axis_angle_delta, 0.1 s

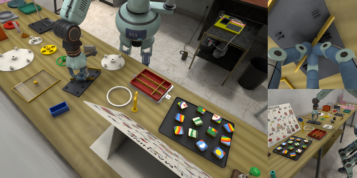R 516 -228 29, 1 0 -100, 98 17 1, 0, tips 0 -9 146, 6 4 146, -5 4 146. Base. Camera 1027 61 609, -63 -3 -78, -10 99 4

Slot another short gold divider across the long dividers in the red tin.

position: 0.0 0.0 0.6; gripper: 0.9; thumb: 0.0 1.6 -0.9; index: -1.8 -1.1 -1.4; middle: 1.9 -1.1 -1.4
